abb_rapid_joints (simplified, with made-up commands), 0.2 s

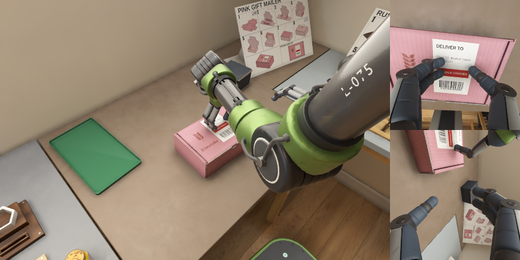R joints -31 -30 118 -7 -76 30, 381 -116 170, 81 4 -59, 59 2 81, 60, tips 0 -39 145, 12 38 147, -12 38 147. L joints -18 10 75 37 -70 102, 512 16 95, 6 2 -100, 5 -100 -2, 41, tips 0 32 146, 12 -25 147, -12 -27 147. Torso joints 828. Base. Camera 69 459 692, 55 -43 -72, -61 -79 1
T_ROB_R: MoveAbsJ [-31.4,-29.6,118.1,-6.7,-76.2,29.7], v10, fine, tool0;
T_ROB_R: g_MoveTo 59.7;
T_ROB_R: Set_thumb [0.0,-38.9,145.5];
T_ROB_R: Set_index [11.5,37.8,146.6];
T_ROB_R: Set_middle [-11.5,38.0,146.7];
T_ROB_L: MoveAbsJ [-18.4,9.7,75.3,37.4,-70.4,101.5], v10, fine, tool0;
T_ROB_L: g_MoveTo 41.3;
T_ROB_L: Set_thumb [0.0,32.5,145.8];
T_ROB_L: Set_index [11.5,-25.5,146.6];
T_ROB_L: Set_middle [-11.5,-26.5,146.9];
Set_torso [828.0];
Set_base [0.0,0.0,0.0];

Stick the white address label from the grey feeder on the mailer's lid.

T_ROB_R: MoveAbsJ [-29.9,-30.9,119.0,-7.2,-74.8,28.3], v60, fine, tool0;
T_ROB_R: g_MoveTo 60.3;
T_ROB_R: Set_thumb [0.0,-39.4,145.4];
T_ROB_R: Set_index [11.5,38.2,146.6];
T_ROB_R: Set_middle [-11.5,38.3,146.8];
T_ROB_L: MoveAbsJ [-18.7,8.9,76.1,36.7,-70.5,101.9], v30, fine, tool0;
T_ROB_L: g_MoveTo 31.4;
T_ROB_L: Set_thumb [0.0,24.5,143.8];
T_ROB_L: Set_index [11.5,-20.5,145.1];
T_ROB_L: Set_middle [-11.5,-20.5,145.4];
Set_base [0.0,0.1,0.0];
